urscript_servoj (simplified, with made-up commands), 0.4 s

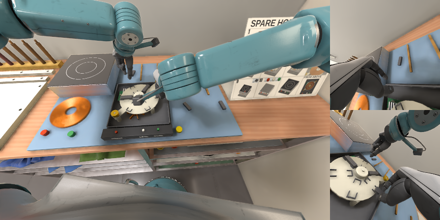R joints 118 10 -101 119 53 -77 99, 453 62 88, 16 5 -99, 93 32 16, 2, tips 15 34 124, 16 58 126, 7 45 63. L joints 123 32 -111 103 75 -99 114, 542 225 93, -8 7 -99, -65 -76 0, 12, tips 15 -28 125, 15 -66 125, 6 -43 74. Torso joints 241. Base. Camera 167 10 394, 57 7 -82, 13 -99 0
right: servoj([2.0512, 0.1676, -1.7707, 2.0686, 0.9290, -1.3521, 1.7244])
right: rq_move(249)
right: set_thumb([0.015, 0.034, 0.124])
right: set_index([0.016, 0.058, 0.126])
right: set_middle([0.007, 0.045, 0.063])
left: servoj([2.1415, 0.5636, -1.9389, 1.7954, 1.3168, -1.7234, 1.9826])
left: rq_move(224)
left: set_thumb([0.015, -0.028, 0.125])
left: set_index([0.015, -0.066, 0.125])
left: set_middle([0.006, -0.043, 0.074])
set_torso([0.241])
set_base([0.000, 0.000, 0.0000])

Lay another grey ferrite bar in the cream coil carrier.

right: servoj([2.0527, -0.0206, -1.7730, 1.9360, 0.9345, -1.4673, 1.8639])
right: rq_move(254)
right: set_thumb([0.016, 0.046, 0.121])
right: set_index([0.018, 0.045, 0.122])
left: servoj([2.0676, 0.4489, -1.9324, 1.4682, 1.3463, -1.7605, 2.0819])
left: set_middle([0.006, -0.044, 0.074])
set_torso([0.239])
